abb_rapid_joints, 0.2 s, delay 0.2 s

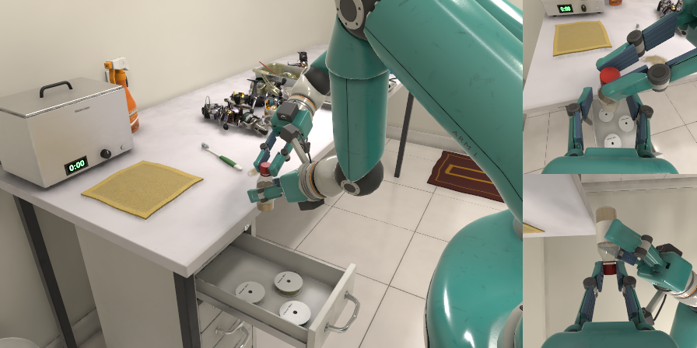R joints 7 50 86 47 60 52, 559 -54 368, 0 86 -50, -100 0 0, 20. L joints -28 57 122 -155 56 156, 556 -48 317, 84 -22 -50, -26 -97 -1, 57. Torso joints 499. Camera 199 549 724, 46 -75 -47, -85 -53 0
T_ROB_R: MoveAbsJ [6.9,50.1,86.5,47.4,59.6,52.1], vmax, fine, tool0;
T_ROB_R: g_MoveTo 20.4;
T_ROB_L: MoveAbsJ [-27.8,56.7,122.3,-154.5,56.1,155.8], vmax, fine, tool0;
T_ROB_L: g_MoveTo 56.8;
Set_torso [499.0];

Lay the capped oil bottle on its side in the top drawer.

T_ROB_R: MoveAbsJ [7.1,50.9,84.2,46.7,60.6,53.2], vmax, fine, tool0;
T_ROB_R: g_MoveTo 11.6;
T_ROB_L: MoveAbsJ [-28.9,54.9,125.8,-153.9,57.6,156.6], vmax, fine, tool0;
